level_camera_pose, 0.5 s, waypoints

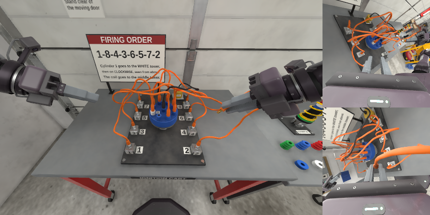R 201 218 234, -55 75 37, 72 65 -25, 13. L -199 194 247, 75 59 28, 64 -57 -51, 24. Base. Head 0 43. Camera 441, 0 68 73, 100 0 0
R550555309445575537572565475013 L450548312575559528564443449024 B500500500 E500500

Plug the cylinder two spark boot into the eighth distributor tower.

R536550308465581547593536508000 L438551313576558527563442448024
